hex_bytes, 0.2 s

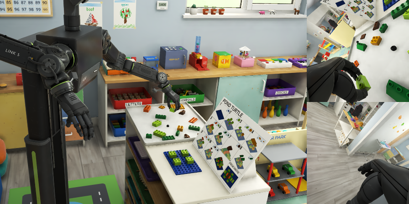R -197 488 890, -1 100 0, 81 0 -59, 81, tips 13 -10 103, 18 89 104, 3 90 105, -11 90 102, -24 88 86. L 162 844 1853, 7 99 12, -84 -1 54, 27, tips 13 -19 104, 20 -58 105, 5 -59 105, -8 -36 47, -18 -35 43. Base. Camera 910, 2 40 92, 100 -5 0

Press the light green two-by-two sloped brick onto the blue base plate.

8008008008008008000008008008008008008008008008008008008008008008009716447C17ED812765DD780E7877C07F28417EC7F483B7E6800800800800800800800800800
